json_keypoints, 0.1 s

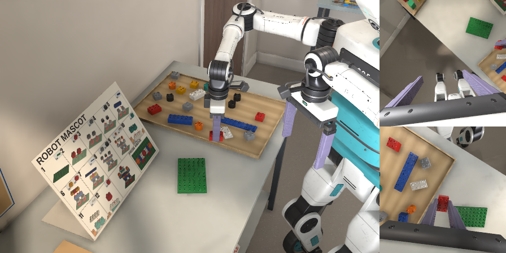R 436 -287 84, 0 0 -100, 49 87 0, 30. L 368 60 277, 0 0 -100, 0 -100 0, 128. Base. Camera 977 673 1001, -32 -71 -63, -91 42 0
{"right": {"points": [436.1, -286.3, 203.8, 423.2, -308.5, 83.9, 448.0, -264.7, 83.7]}, "left": {"points": [368.1, 60.3, 396.9, 368.2, -13.6, 276.9, 368.0, 134.4, 276.9]}, "base": [0.0, 0.0, 0.000]}

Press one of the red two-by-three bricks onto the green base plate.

{"right": {"points": [477.1, -255.9, 201.6, 472.4, -264.1, 81.5, 481.8, -246.4, 81.6]}, "left": {"points": [368.2, 60.4, 396.7, 368.3, -13.7, 276.8, 368.1, 134.3, 276.7]}}
